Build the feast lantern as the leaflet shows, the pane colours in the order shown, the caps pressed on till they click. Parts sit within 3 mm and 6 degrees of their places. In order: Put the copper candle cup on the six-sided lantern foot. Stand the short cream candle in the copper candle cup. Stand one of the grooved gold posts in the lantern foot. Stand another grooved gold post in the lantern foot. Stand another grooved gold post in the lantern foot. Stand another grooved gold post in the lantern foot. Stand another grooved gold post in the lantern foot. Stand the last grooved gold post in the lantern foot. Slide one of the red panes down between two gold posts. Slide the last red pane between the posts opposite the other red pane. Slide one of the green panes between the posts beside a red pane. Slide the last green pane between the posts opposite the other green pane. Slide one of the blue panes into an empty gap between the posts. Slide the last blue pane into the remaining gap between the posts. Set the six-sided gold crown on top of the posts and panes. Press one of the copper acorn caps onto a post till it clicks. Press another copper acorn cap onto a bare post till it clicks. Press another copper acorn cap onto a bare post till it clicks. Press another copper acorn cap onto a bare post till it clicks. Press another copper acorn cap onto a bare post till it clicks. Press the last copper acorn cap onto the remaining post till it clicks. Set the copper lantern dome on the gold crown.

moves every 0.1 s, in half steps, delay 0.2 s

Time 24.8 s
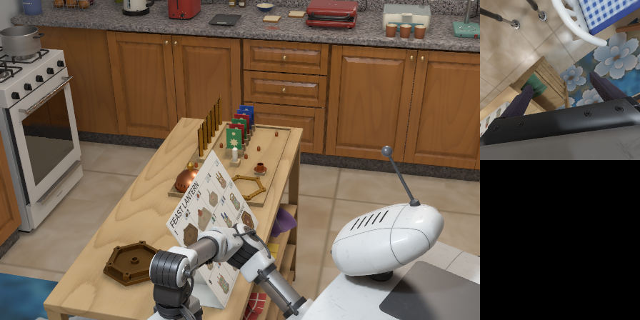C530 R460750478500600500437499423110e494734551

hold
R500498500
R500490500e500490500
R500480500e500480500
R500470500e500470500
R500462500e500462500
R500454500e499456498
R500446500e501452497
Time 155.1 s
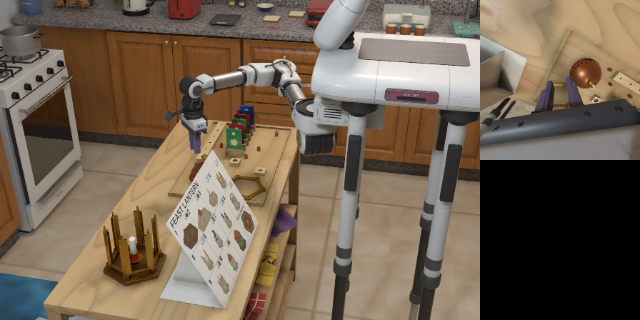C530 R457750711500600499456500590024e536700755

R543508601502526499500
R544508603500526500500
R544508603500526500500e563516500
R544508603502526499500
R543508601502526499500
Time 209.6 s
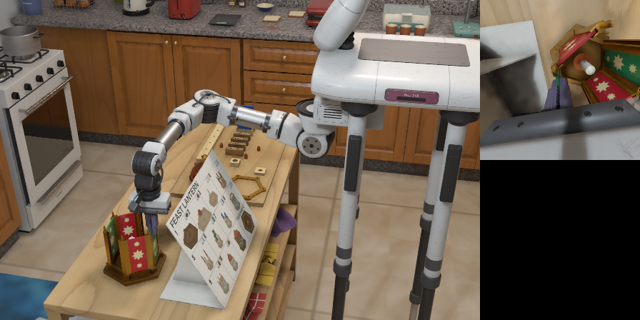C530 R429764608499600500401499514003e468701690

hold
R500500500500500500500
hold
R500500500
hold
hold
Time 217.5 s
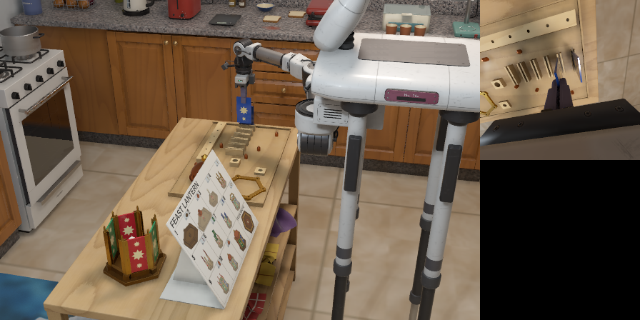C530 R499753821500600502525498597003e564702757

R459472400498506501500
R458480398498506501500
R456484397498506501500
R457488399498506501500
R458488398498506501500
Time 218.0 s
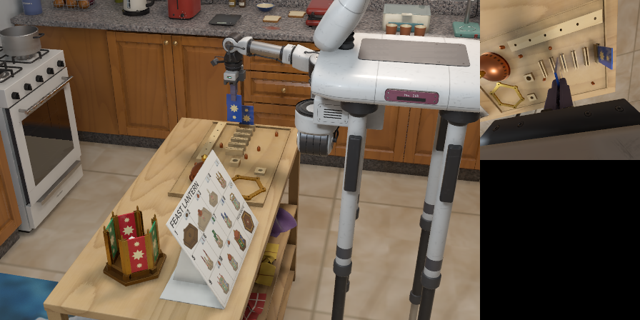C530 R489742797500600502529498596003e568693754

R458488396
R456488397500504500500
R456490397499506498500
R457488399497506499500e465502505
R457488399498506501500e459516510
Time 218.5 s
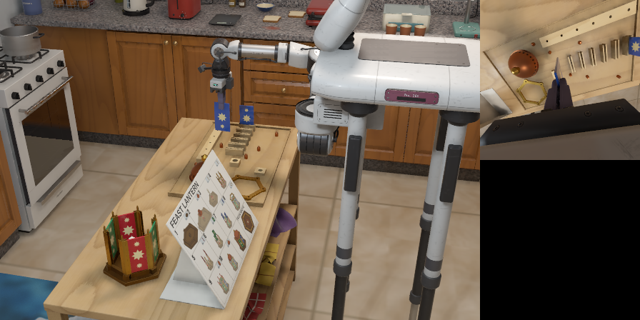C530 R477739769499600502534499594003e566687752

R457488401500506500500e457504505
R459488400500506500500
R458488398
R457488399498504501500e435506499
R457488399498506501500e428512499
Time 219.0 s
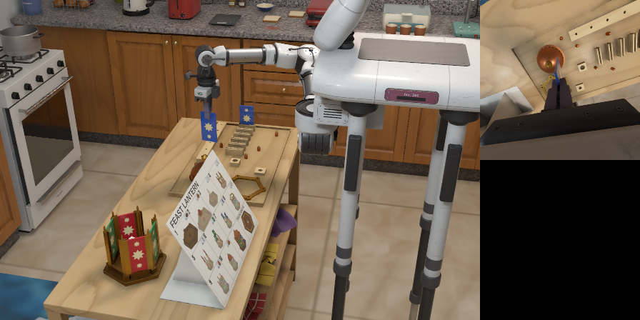C530 R465736742500600501539499592003e555686753

R457490401500506500500e426496489
R457488401500506500500
R457486399500506500500e420496479
R457488399500506500500e413510477
R457490401498504501500
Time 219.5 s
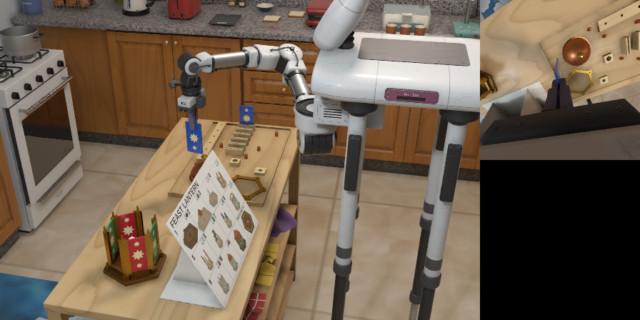C530 R453733714500600501544499590003e536684750

R457488399498504501500
R457486399500506500500
R457488399500506500500e415500450
R455488402500506500500e413518451
R455488400498506501500e418508443
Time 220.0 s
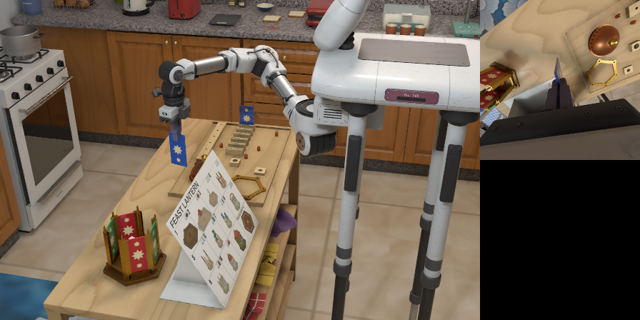C530 R441729687500600501548499587003e514682740

R457488399e430492434
R457488399501504502500e435488425
R457488399501506502500
R457490399500506500500
R457488399498506501500
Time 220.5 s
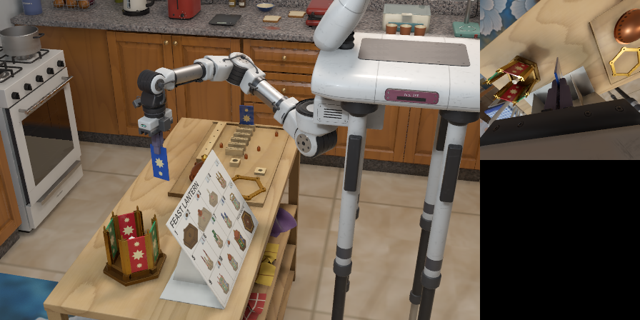C530 R429726660500600500553500585003e492683723

R457488399499506503500
R455488400501506502500
R455490400501506502500
R457492399
R457496399498504501500
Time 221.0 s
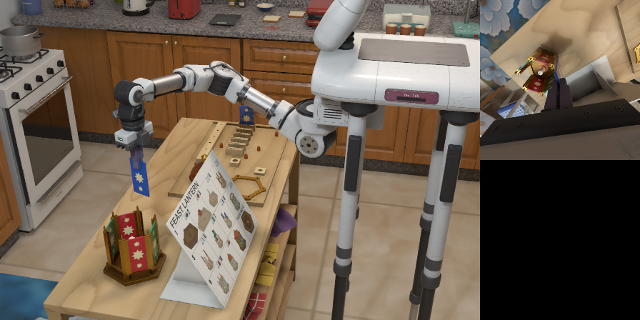C530 R418723632500600500557500582003e478681698

R455502400498506501500
R457516405501506502500
R464526417501504502500
R474532448
R486532476499502503500
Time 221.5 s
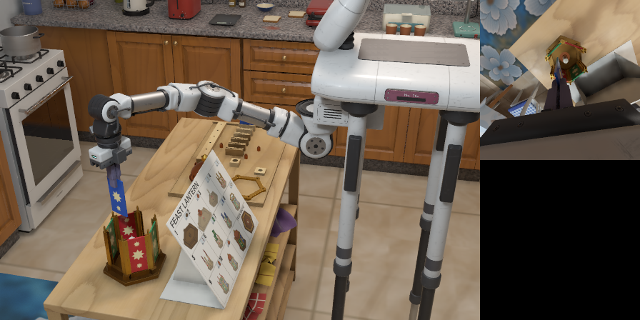C530 R406723605500600500561500579003e471686665

R494522496
R498508501
hold
hold
hold
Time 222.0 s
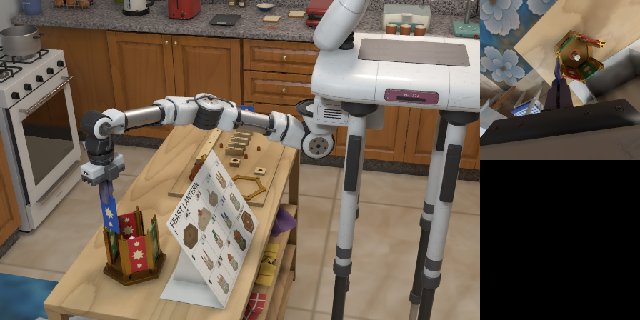C530 R403729598499600500563501578003e470690656

Re504488498
Re507478495
Re509476494
Re509478494
R500500500499500498500
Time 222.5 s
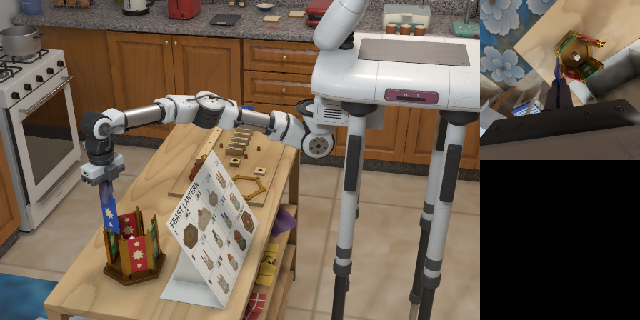C530 R403729598499600500563501578003e471688656

hold
hold
hold
R500498500501500502500
hold
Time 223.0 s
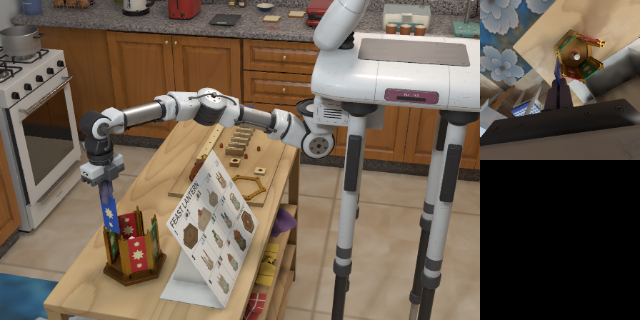C530 R403729598500600500563500578003e472685655

hold
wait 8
R503508501
R504516500501500502500
R503518501
R501518502
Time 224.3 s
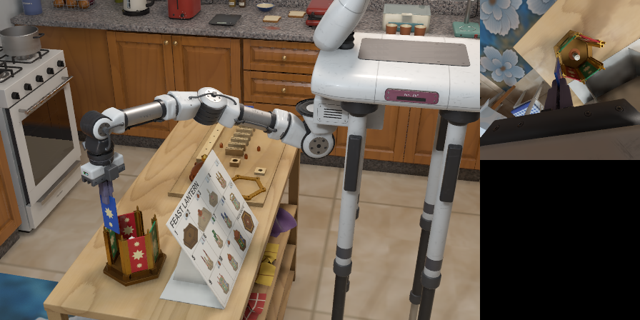C530 R403729598499600500563501578003e472685655

R500516500
R500514500
R500512500
R500510500
R500506500
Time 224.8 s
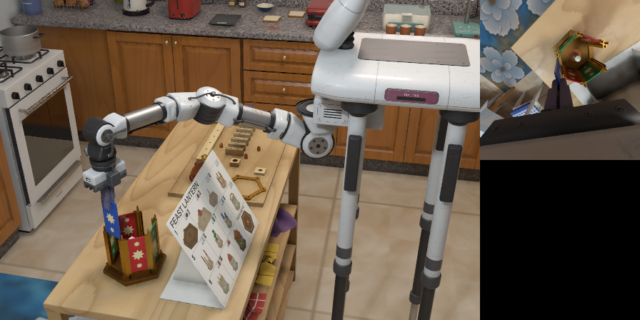C530 R403734598498600500563501578003e471686658

hold
hold
hold
R500514500
R500532500
R500552500e496510510
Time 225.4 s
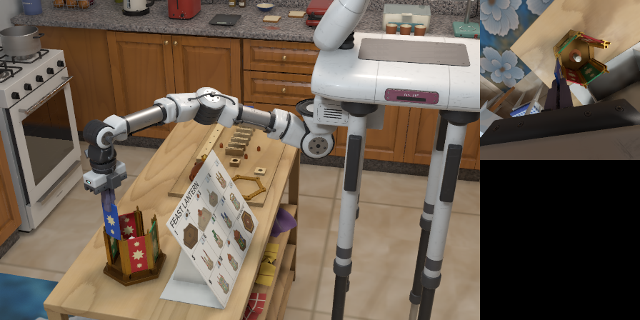C530 R403735598498600500563501578003e471686658

R501564502
R500570500
R500572500
R500568500
R500560500
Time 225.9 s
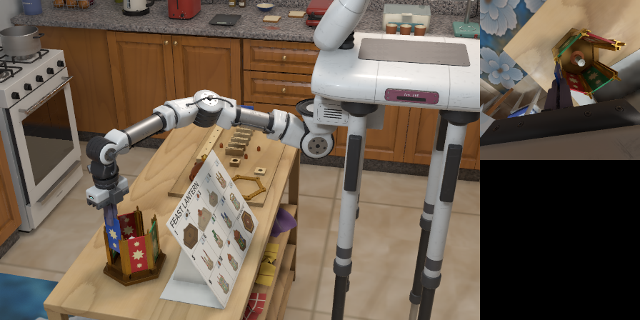C530 R403749598498600500563501578003e469690661

R500546500
R500528500
R500512500
hold
hold
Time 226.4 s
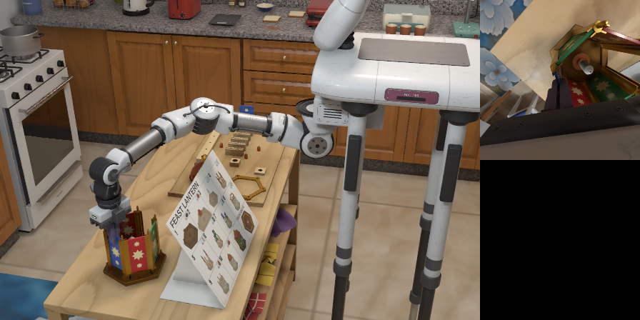C530 R403763598498600500562501578003e467696662

R500500500500500500515
hold
hold
hold
hold
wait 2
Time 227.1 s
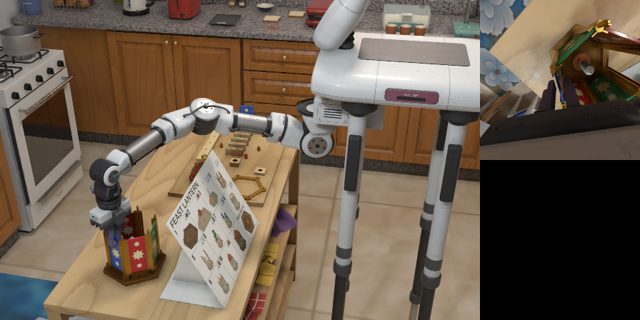C530 R403764598498600500563501578018e467696662

hold
R500484500
R500464500
R501438502
R504420509500500500506
R517420541500498500500
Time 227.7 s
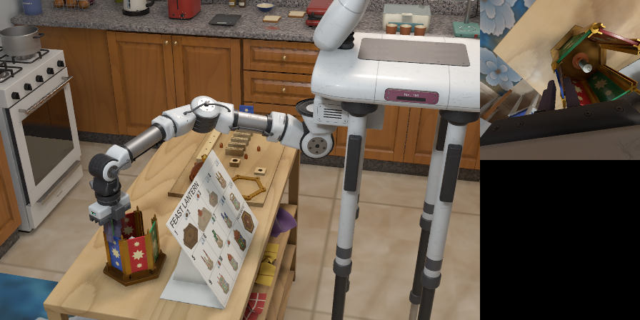C530 R403759598498600500562501578018e468695662

R533436575500496500500e510468593
R543458606499496498500e509500633
R548478619499494498500e518508644
R551494624500492500500e528514642
R553502625500492500500e540516635
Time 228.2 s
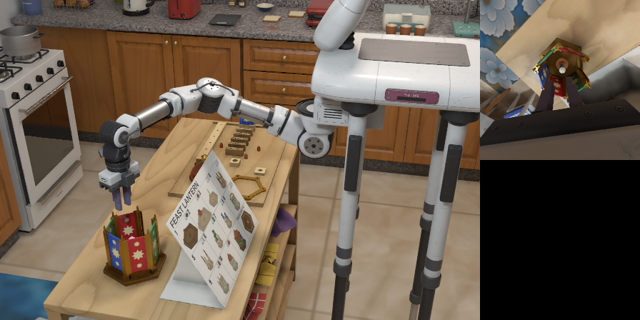C530 R410742615498600500561501580024e471687679

R554508627501494497500e553510625
R554510627501494497500
R553510625499494498500
R553510625499494498500
R553510625501492497500
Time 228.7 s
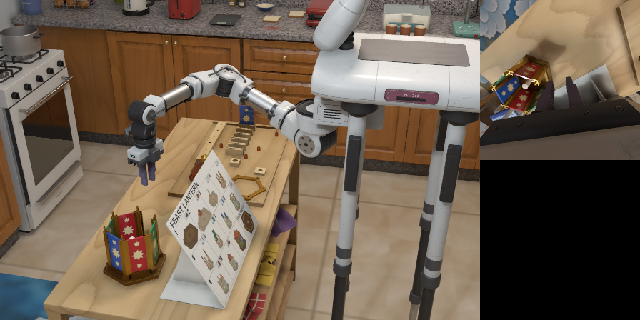C530 R424743649498600500555501583024e483689714

R553510625501492497500
R555510624499494498500
R555510624499494498500
R552508623500494500500e597522564
R551510624502494499500
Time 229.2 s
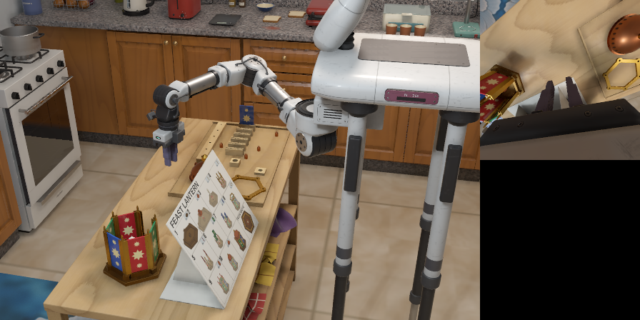C530 R439746683498600500550501587024e506690739

R551510624502494499500
R552510623499492498500
R552508623499492498500e599504525
R550508622500494500500
R550508622502494499500
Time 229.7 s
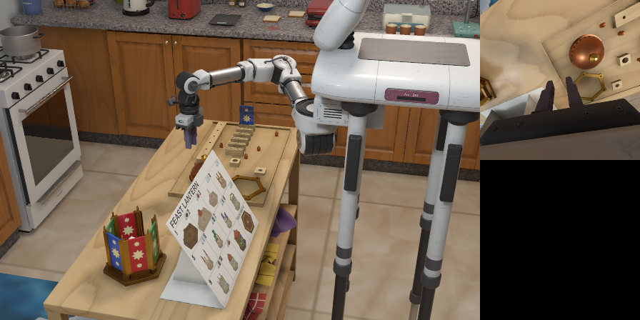C530 R453748716499600500544501590024e533696753

R551508624502494499500
R551508624500494500500
R550508622500494500500
R550510622502494499500
R551510624502494499500
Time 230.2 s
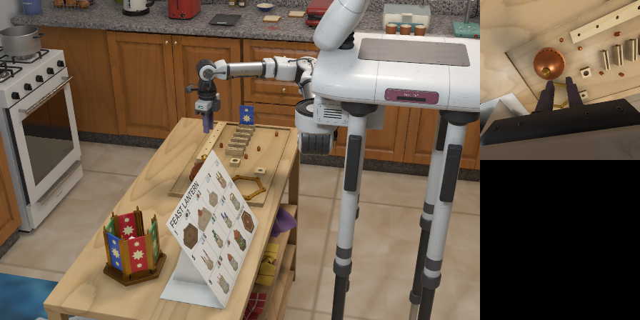C530 R467750750499600500539501592024e556699757

R552508623500494500500
R551508624500494500500
R551510624502492499500
R551510624502492499500
R551508624502494499500
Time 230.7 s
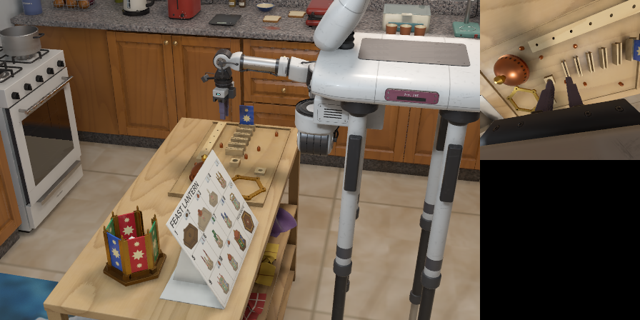C530 R481753783499600499533501594024e567703757

R549510625502494499500
R549514625503494501500
R547518621503494501500
R542522608502494499500
R533524590502494499500
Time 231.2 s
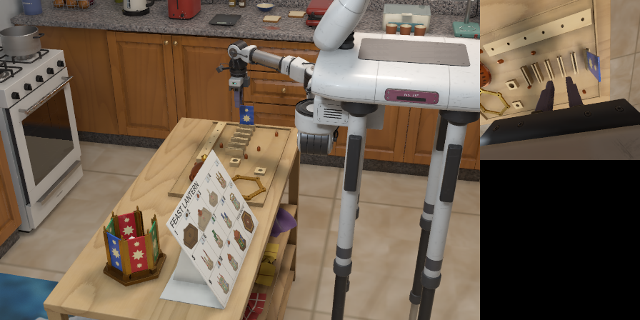C530 R496756817499600500528501596024e565706757

R520528561
R509526533
R502516514
hold
hold
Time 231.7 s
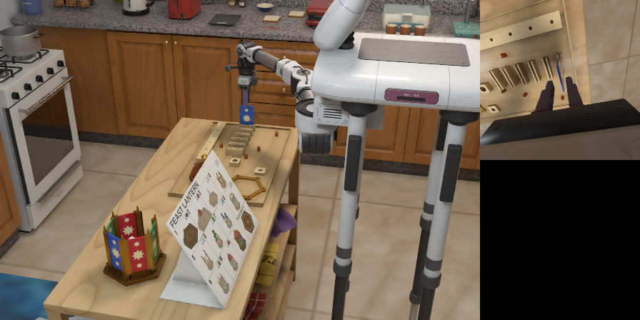C530 R503762834500600500524500597024e553711759

hold
hold
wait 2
R501514502
R502530504
R501540502
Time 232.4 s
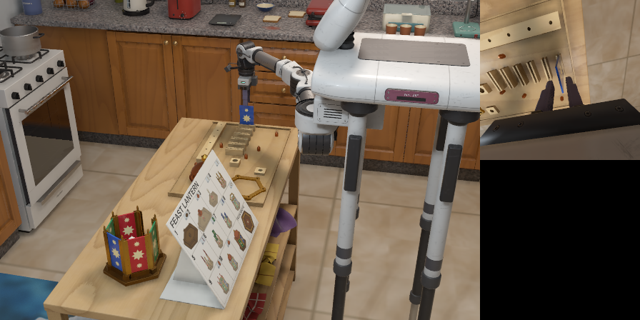C530 R503763834500600500524500597024e553711759

R500536500502500499500
R500522500
hold
hold
R500498500500498500476
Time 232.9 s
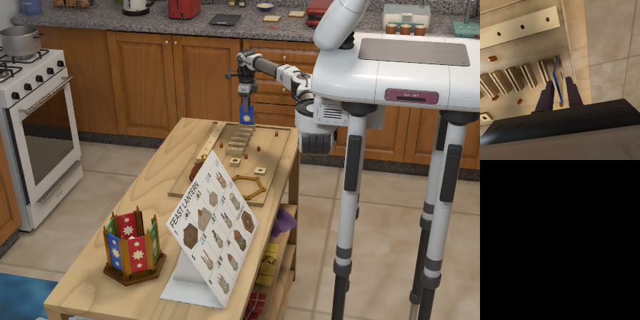C530 R503771835500600501525499597024e553715759

hold
R500500500
hold
hold
hold
